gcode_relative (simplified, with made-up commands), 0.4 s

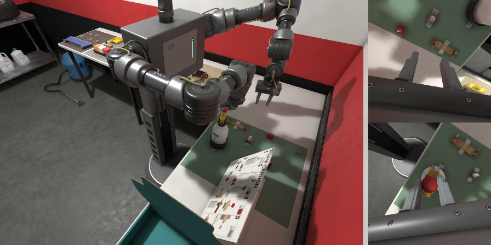R 374 57 292, -32 24 -92, 59 81 0, 28. L 486 245 273, 0 -1 -100, -92 -40 0, 42. Base. Camera 681 -568 907, -47 49 -73, 74 68 -1

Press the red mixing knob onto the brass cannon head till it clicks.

T1 G91 G1 X0.1 Y-0.9 Z-4.1 A0.0 B0.0 C0.0 S0.0
